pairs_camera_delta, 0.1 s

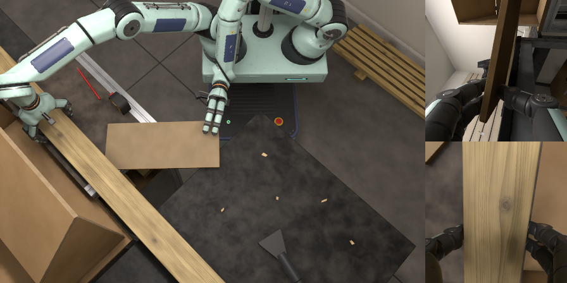R -533 -57 1291, 1 34 94, -71 67 -23, 88, tips 0 -57 177, 15 53 178, -15 53 178. L -10 -35 1304, -19 82 -54, -19 51 84, 2, tips 0 11 175, 15 -11 178, -15 -17 179. Camera 2164, -1 -34 -94

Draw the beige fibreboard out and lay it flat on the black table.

R: position x=+2 y=-4 z=-6 grip=-15 thumb thumb_x=+0 thumb_y=+31 thumb_z=-5 index index_x=+0 index_y=-28 index_z=-4 middle middle_x=+0 middle_y=-28 middle_z=-4 | L: position x=+45 y=-10 z=-3 rotation rx=-1.5 ry=-2.0 rz=-1.2 grip=-2 thumb thumb_x=+0 thumb_y=-24 thumb_z=-12 index index_x=+0 index_y=+21 index_z=-10 middle middle_x=+0 middle_y=+30 middle_z=-15
